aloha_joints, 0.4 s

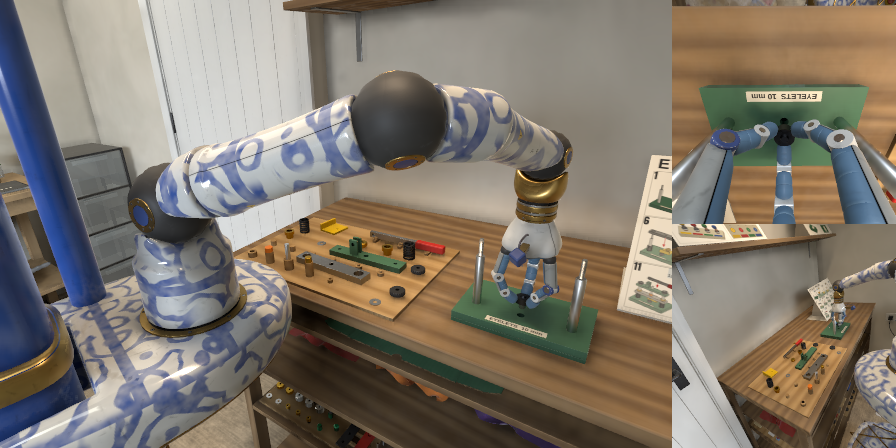R joints 68 68 65 80 -62 71 -70, 524 -301 64, 0 1 -100, 31 95 1, 19, tips 0 -17 146, 15 9 146, -16 9 147. Torso joints 534. Base. Camera -104 -559 464, 59 72 -38, 76 -65 -6
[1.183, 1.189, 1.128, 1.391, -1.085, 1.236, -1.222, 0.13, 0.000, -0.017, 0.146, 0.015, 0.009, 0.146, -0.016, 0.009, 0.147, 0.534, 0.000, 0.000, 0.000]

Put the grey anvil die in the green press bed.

[1.186, 1.218, 1.134, 1.393, -1.116, 1.230, -1.211, 0.03, 0.000, -0.009, 0.143, 0.006, 0.004, 0.142, -0.006, 0.003, 0.142, 0.535, 0.000, 0.000, 0.000]
